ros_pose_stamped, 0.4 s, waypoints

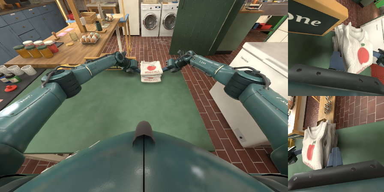R 710 -144 38, 42 58 -70, 29 -82 -50, 0. L 705 38 34, 42 -56 -71, -28 -83 49, 0. Base. Head 0 50. Camera 106 0 462, 64 0 -77, 0 -100 0
right_pose: {position: {x: 0.7101, y: -0.1442, z: 0.0384}, orientation: {x: -0.919, y: -0.077, z: -0.254, w: 0.293}}
right_gripper: {position: 0.0000}
left_pose: {position: {x: 0.7051, y: 0.0382, z: 0.0344}, orientation: {x: 0.923, y: -0.073, z: 0.248, w: 0.286}}
left_gripper: {position: 0.0000}
base: {forward: 0.0000, left: 0.0000, turn_left: 0.000}
head: {pan: -0.001, tilt: 0.872}

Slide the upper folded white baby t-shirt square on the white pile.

right_pose: {position: {x: 0.7101, y: -0.1413, z: 0.0379}, orientation: {x: -0.919, y: -0.077, z: -0.254, w: 0.292}}
left_pose: {position: {x: 0.7051, y: 0.0347, z: 0.0346}, orientation: {x: 0.923, y: -0.072, z: 0.247, w: 0.284}}
left_gripper: {position: 0.0003}
base: {forward: -0.0001, left: 0.0000, turn_left: 0.000}
